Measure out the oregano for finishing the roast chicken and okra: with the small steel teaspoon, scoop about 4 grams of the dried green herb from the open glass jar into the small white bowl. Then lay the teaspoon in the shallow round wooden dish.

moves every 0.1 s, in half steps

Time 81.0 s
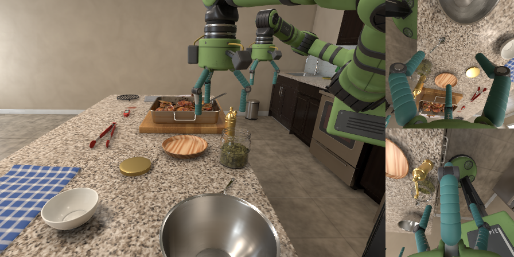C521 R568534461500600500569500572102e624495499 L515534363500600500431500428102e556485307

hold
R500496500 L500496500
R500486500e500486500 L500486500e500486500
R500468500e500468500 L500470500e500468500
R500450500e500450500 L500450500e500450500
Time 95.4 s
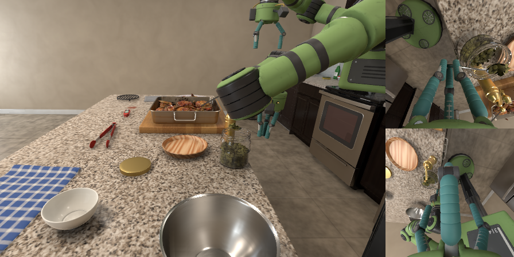C521 R568502461500600500569500572102e624463499 L562568413494600503401494489015e527523354

L481496488501496503500
L464494478501492503500
L448490468499490504500
L431488457499488504500
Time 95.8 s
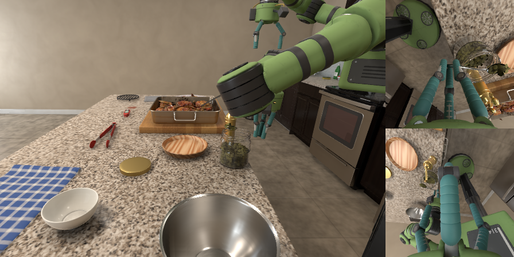C521 R568502461500600500569500572102e624463499 L557567409493600503401493485015e527520349

L417486447498486506500
L404486438500484506500
L395486432500482506500
L388488428500482506500
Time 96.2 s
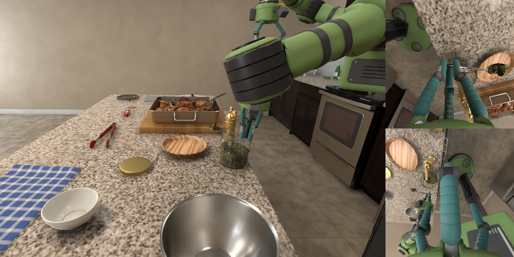C521 R568502461500600500569500572102e624463499 L544565402490599501403490478015e527510335

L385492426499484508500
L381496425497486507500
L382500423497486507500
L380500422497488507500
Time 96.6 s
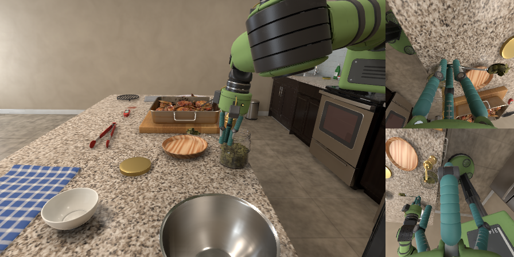C521 R568502461500600500569500572102e624463499 L524565389486599499406487470015e531498321

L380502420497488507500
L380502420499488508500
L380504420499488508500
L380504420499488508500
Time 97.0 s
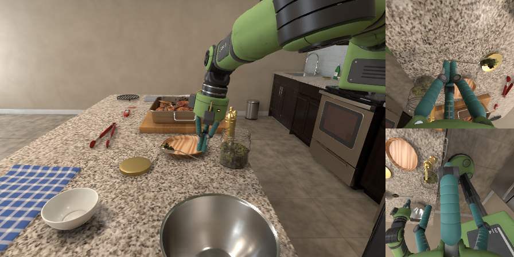C521 R568502461500600500569500572102e624463499 L508565378483599498408484464001e535490315

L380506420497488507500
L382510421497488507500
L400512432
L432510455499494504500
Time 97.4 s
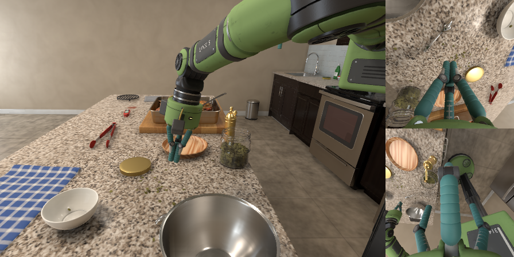C521 R567502461500600500569500572102e624463499 L489567365480598495411480459002e537488313

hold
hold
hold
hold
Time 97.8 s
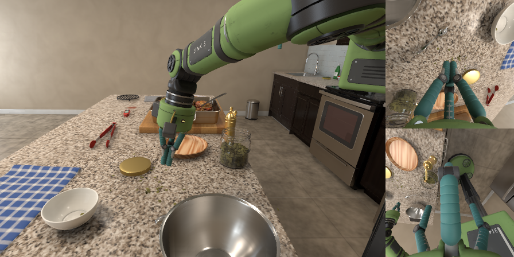C521 R568502461500600500569500572102e624463499 L486567363479598495412479458002e537488313

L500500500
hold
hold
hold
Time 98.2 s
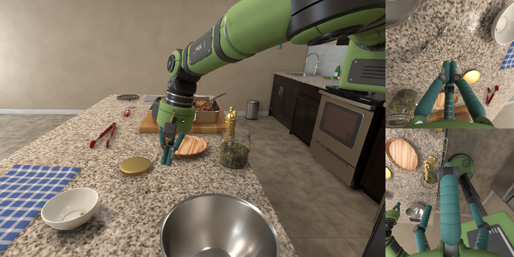C521 R567502461500600500569500572102e624463499 L486567363480598495412479458002e537488313

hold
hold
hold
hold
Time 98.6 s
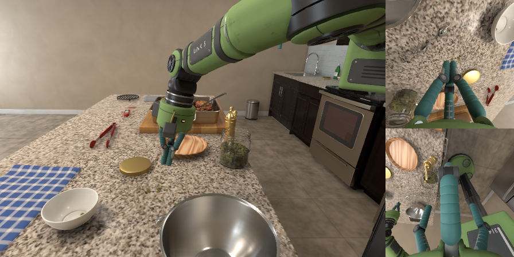C521 R568502461500600500569500572102e624463499 L486567363479598495412479458002e537488313

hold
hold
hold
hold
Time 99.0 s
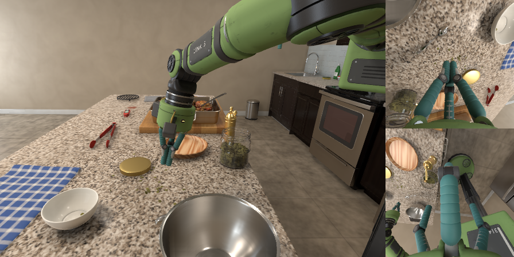C521 R568502461500600500569500572102e624463499 L486567363479598495412479458002e537488313

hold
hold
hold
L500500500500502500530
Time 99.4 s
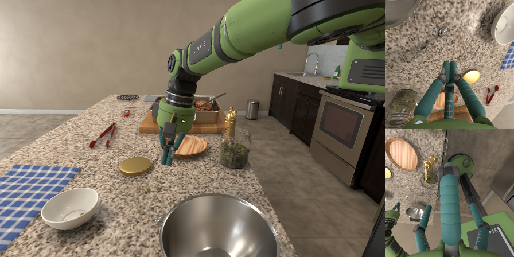C521 R568502461500600500569500572102e624463499 L486567363479598495412479458002e537488313

L503504503501506498500
L508508507501516498500
L516514515501528496500
L525518520500542494500
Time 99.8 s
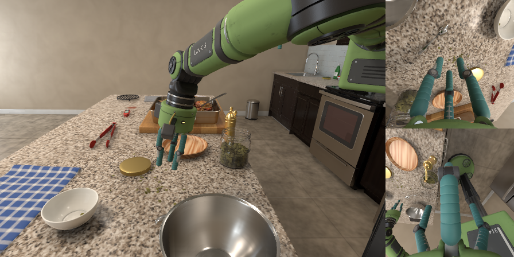C521 R568502461500600500569500572102e624463499 L487568365480598497408480466032e537488313

L532520523501554492500
L536522522500564489500
L542518520498572489500
L543514516498576489500
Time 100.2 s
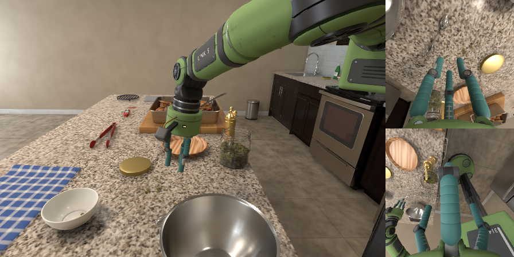C521 R568502461500600500569500572102e624463499 L493571368486599502401486498032e537488313

L543508510497578490500
L544508504495578490500
L542512497495578490500
L540520491493578489500
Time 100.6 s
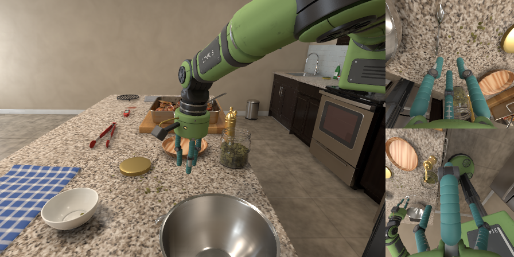C521 R568502461500600500569500572102e624463499 L500573369492600505408491539032e537487312

L534538485493576491500
L529556481492572493500
L525574479492566493500
L519580477493558495500
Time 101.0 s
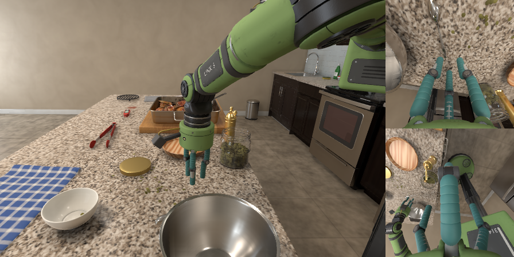C521 R568502461500600500569500572102e624463499 L504580366497600503426496567032e537489313

L515574482493546495500
L508558484496534499500
L505538491
L502518494498510499500
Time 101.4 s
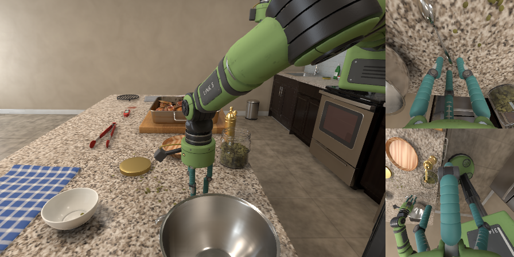C521 R567502461500600500569500572102e624463499 L505590364500600500443500582032e536493314

hold
hold
L500500500500500500500
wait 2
L499510497500504500500
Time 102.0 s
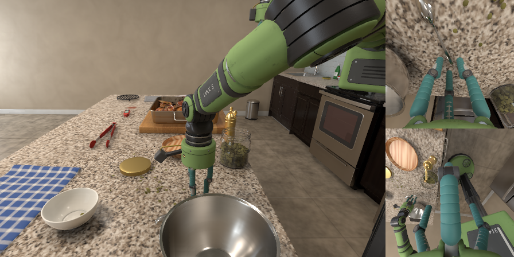C521 R568502461500600500569500572102e624463499 L506591364500600500443500582032e536494315

L499520497500506500500
L498530495500508500500
L498532495500508500500
L499530497
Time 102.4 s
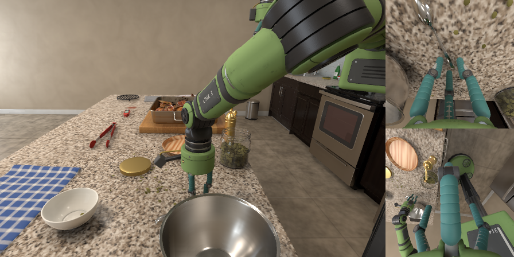C521 R568502461500600500569500572102e624463499 L505595363500600500447500585032e535496315

L498526499
L500520500
L500516500
hold
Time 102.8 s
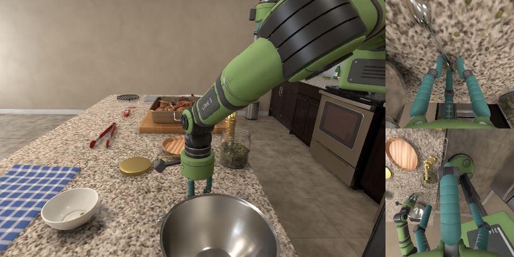C521 R568502461500600500569500572102e624463499 L505598363500600500447500585032e535498316

hold
hold
L500500500500500500468
hold
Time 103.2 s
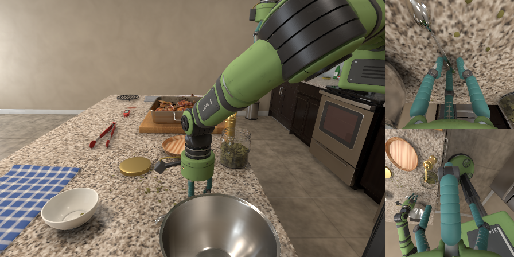C521 R568502461500600500569500572102e624463499 L505598363500600500447500585026e535498316

hold
hold
L500498500
L500488500
L500474500
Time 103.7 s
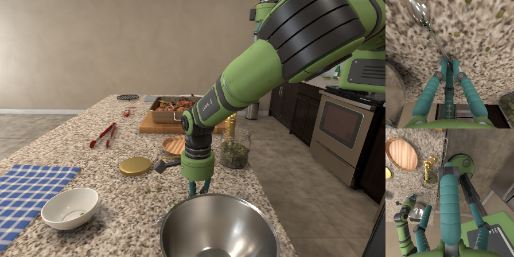C521 R568502461500600500569500572102e624463499 L505598363500600500447500585014e535498316

L500454500
L500442500
L500452500
L500470500
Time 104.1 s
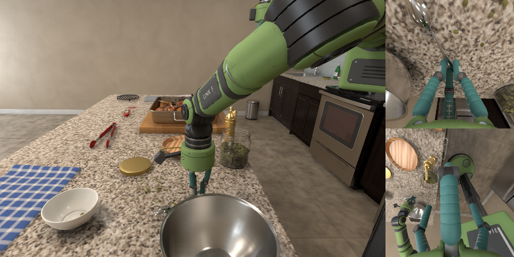C521 R567502461500600500569500572102e624463499 L505592363500600500447500585014e536493314

L500488500
hold
hold
hold
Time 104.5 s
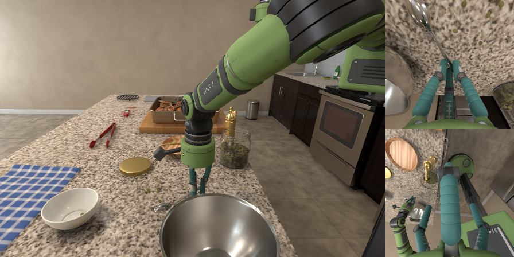C521 R567502461500600500569500572102e624463499 L505589363500600500447500585014e536493314

L499496508509494505500
L495492519517488511500
L491486535531476520500
L486480548542468529500
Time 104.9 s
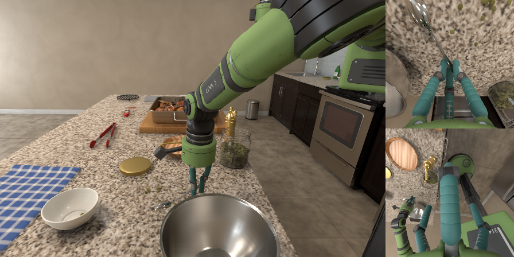C521 R568502461500600500569500572102e624463499 L505588365496600507443492582014e537490313

L483478556551462534500
L484476558553462535500
L488476555551464530500
L492478548546470526500
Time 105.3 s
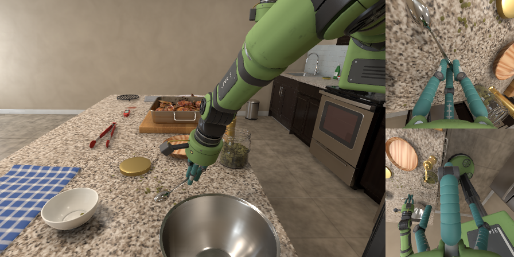C521 R568502461500600500569500572102e624463499 L502586372477594526434465566014e539485310

L493482542541472522500
L491484540536474522500
L490486537535474522500
L490488537536474522500
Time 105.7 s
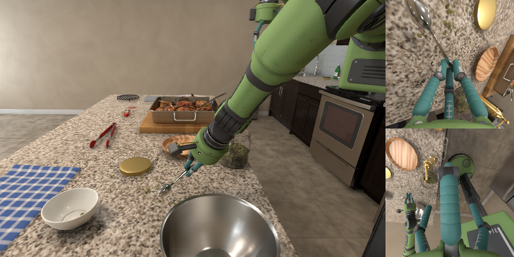C521 R568502461500600500569500572102e624463499 L501583379461583540431445547014e540486310

L488488538541470526500
L489488541547466529500
L487488544557460536500
L487488546565456542500
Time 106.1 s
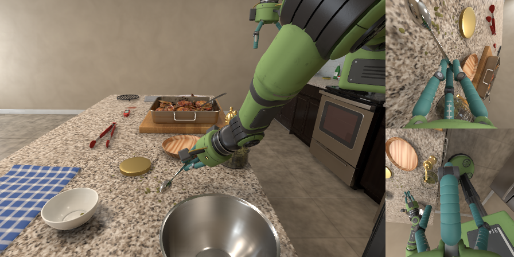C521 R568502461500600500569500572102e624463499 L499581385441564549435426518014e538492312

L487490546571452544500
L487490544575450545500e479630573
L489492541573450545500
L490494537569450543500
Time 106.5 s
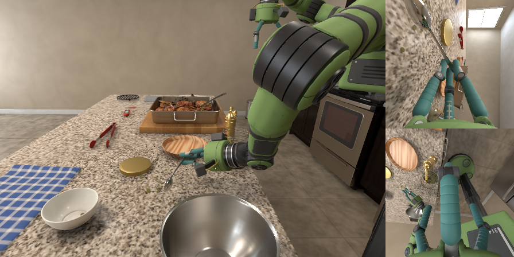C521 R568502461500600500569500572102e624463499 L497581391417529548455415474014e535510321

L492498533562454540500
L495504526551460534500
L495510518539470526500
L498514510526480516500
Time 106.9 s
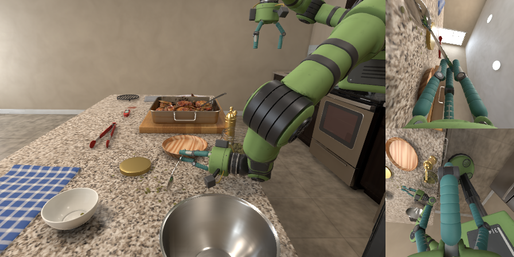C521 R568502461500600500569500572102e624463499 L495581396405499532481421442014e537528334

L499514504515488510500
L499512502
L498508499
L500504500502498501517
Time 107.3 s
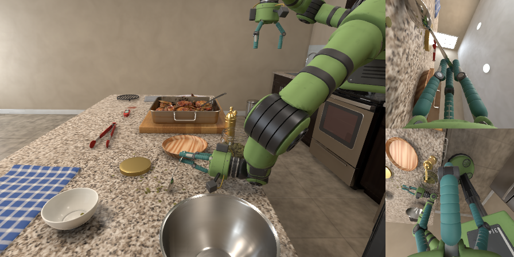C521 R568502461500600500569500572102e624463499 L495583397404493527487425435014e539533338

hold
L500502500
hold
hold
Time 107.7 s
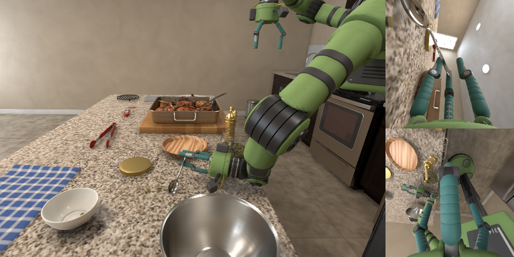C521 R568502461500600500569500572102e624463499 L495583397404493526488425435032e539534338

hold
L500500500498502499500
L501506503490502498500
L502514507479504499500
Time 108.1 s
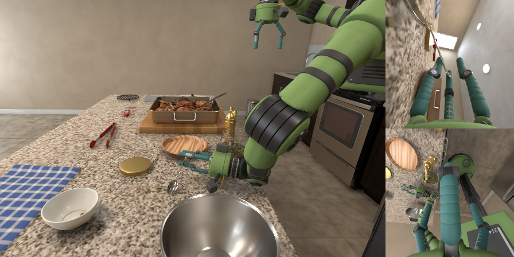C521 R568502461500600500569500572102e624463499 L495583397404493527488425435032e539534338

L504526512464506499500
L504536517449510498500
L507544520438514494500e487488506
L507546520433516490500
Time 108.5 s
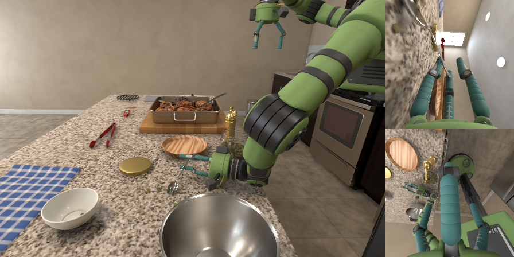C521 R568502461500600500569500572102e624463499 L496587399405499531485414451032e539533338

L506542517435516480500
L504536512439516470500
L503530510443514459500
L504524506448514450500
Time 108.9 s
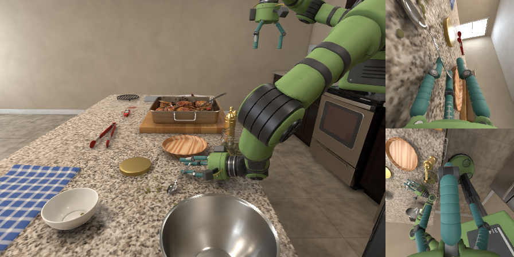C521 R568502461500600500569500572102e624463499 L497593401409520535473405484032e535528337

L502518505455512444500
L503512503461512438500
L503508503465510435500
L504506501466508432500e471428491
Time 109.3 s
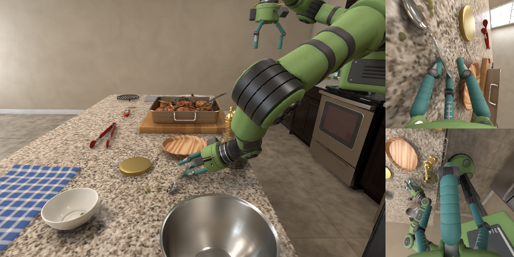C521 R568502461500600500569500572102e624463499 L497596402421553531446416509032e531517333

L504506501466506432500
L504504501469504430500
L504504501469504430500
L504502501471502431500
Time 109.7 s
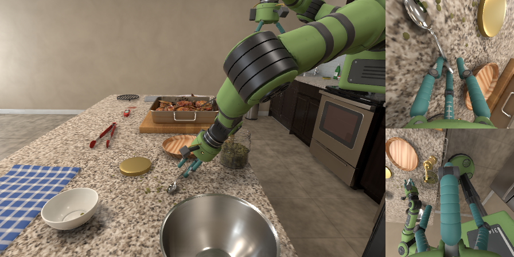C521 R568502461500600500569500572102e624463499 L497597402450585519419447525032e527508334

L504492501471502431500
L506480502474498434500
L508466501480488439500
L511458504486472448500
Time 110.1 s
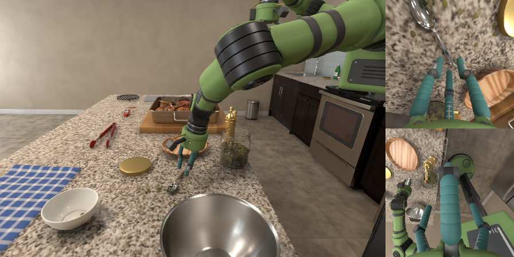C521 R567502461500600500569500572102e624463499 L497595402482598506406481529032e523505340

L510462502493446461500
L510470502497422473500
L506480500501402485500e496490505
L504486500500390494500e499496502
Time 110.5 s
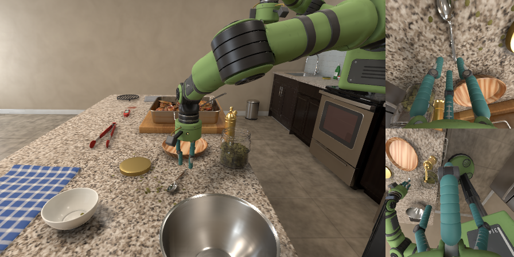C521 R568502461500600500569500572102e624463499 L498590402499600501400499496032e522504343

L500490500501384498500e500498500
L500494500500382500500e501500498
L500498500500380500500
L500502500500380500500
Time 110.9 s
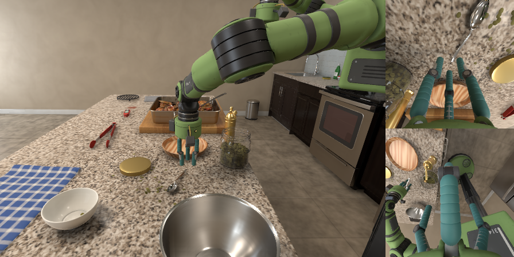C521 R568502461500600500569500572102e624463499 L498589402499600500420500439032e522503343

L500504500501378498500
L500506500501380498500
L500506500501382498500
L500508500500390500500
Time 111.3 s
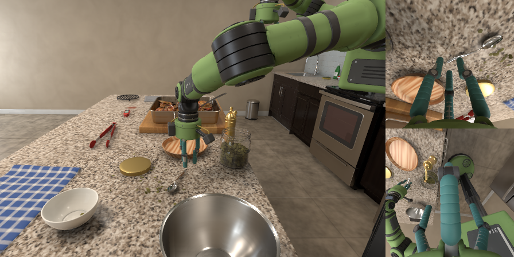C521 R568502461500600500569500572102e624463499 L498590402500600500472500404032e522505342

L500506500500406500500
L501506498500428500500e499500502
L500502500500454500500
hold
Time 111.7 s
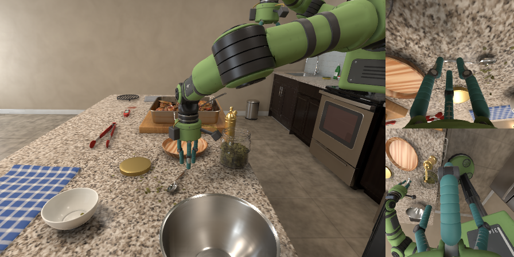C521 R568502461500600500569500572102e624463499 L498590402500600500515500401032e523505343

hold
hold
hold
hold
L493510502500500500500
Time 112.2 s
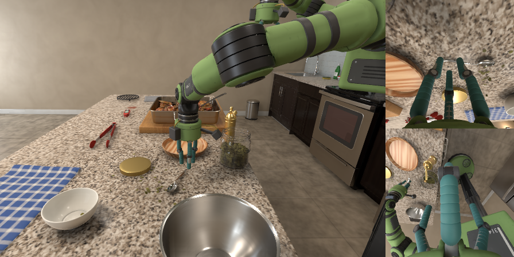C521 R568502461500600500569500572102e624463499 L498590402500600500520500402032e522505343

L488518504
L483528504500498500500
L483528504
L488522504
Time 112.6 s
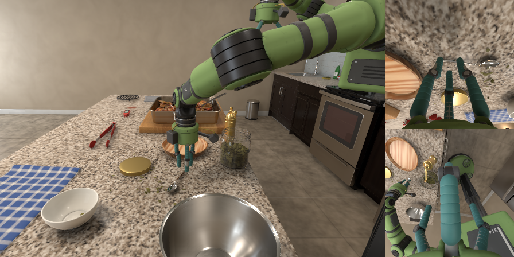C521 R568502461500600500569500572102e624463499 L496594403500600500520500402032e522507345

L492512503
hold
hold
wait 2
L500504500
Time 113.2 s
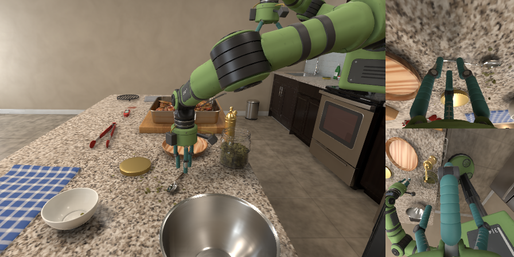C521 R568502461500600500569500572102e624463499 L495595403500600500520500402032e522508346

L500508500
L500512500
L500514500
L500514500500498500500
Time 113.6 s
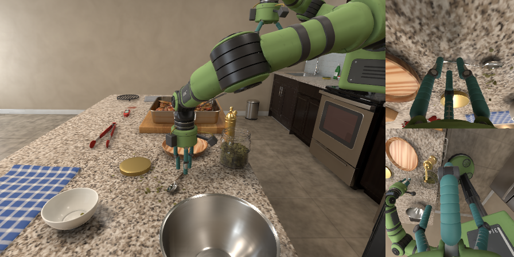C521 R568502461500600500569500572102e624463499 L495596403500600500520500402032e522508346

L500514500
L500512500
L500512500
L500512500
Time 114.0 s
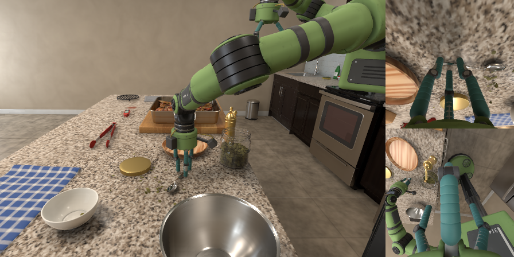C521 R568502461500600500569500572102e624463499 L495598403500600500521500402032e522509347

L500514500
L500514500
L500514500
L500500500
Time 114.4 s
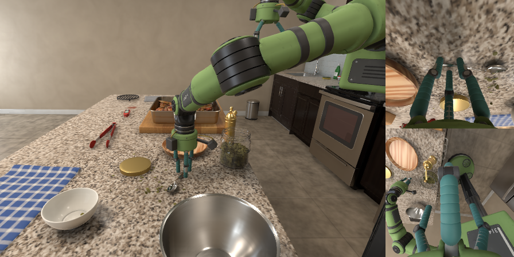C521 R568502461500600500569500572102e624463499 L495599403500600500521500402032e523510348

hold
hold
hold
hold
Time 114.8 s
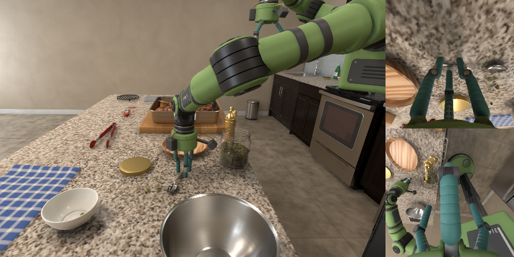C521 R567502461500600500569500572102e624463499 L495599403500600500521500402032e523510347

hold
L500500500500500500468
hold
hold
